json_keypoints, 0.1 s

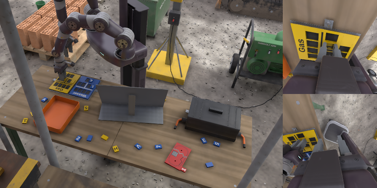R 252 -247 124, -1 0 -100, -82 -58 0, 50. L 366 -125 30, -1 0 -100, -81 -58 0, 24. Base. Camera 831 1312 1270, -46 -56 -69, -80 60 5
{"right": {"points": [252.7, -247.1, 244.1, 280.6, -226.7, 124.0, 223.5, -267.0, 124.2]}, "left": {"points": [367.1, -125.5, 149.7, 348.6, -137.7, 29.8, 384.2, -112.2, 29.7]}, "base": [0.0, 0.0, 0.000]}

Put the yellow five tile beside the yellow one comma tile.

{"right": {"points": [253.6, -243.8, 247.2, 281.2, -223.2, 127.0, 224.3, -263.8, 127.3]}, "left": {"points": [372.2, -106.7, 165.9, 343.1, -126.5, 46.0, 399.9, -85.9, 45.9]}}
